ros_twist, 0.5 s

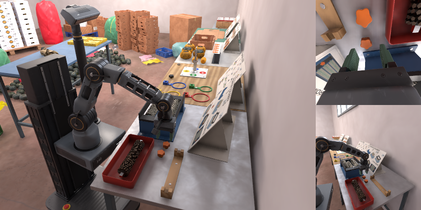R 497 110 74, 0 0 -100, -97 -24 0, 56. Base. Camera 907 -654 757, -44 74 -51, 87 50 -1

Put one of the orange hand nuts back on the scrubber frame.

twist: {linear: {x: 0.000, y: -0.001, z: -0.018}, angular: {x: 0.00, y: 0.01, z: 0.00}}
gripper: {position: 0.056}
cmd_vel: {linear: {x: 0.000, y: 0.000}, angular: {z: 0.000}}
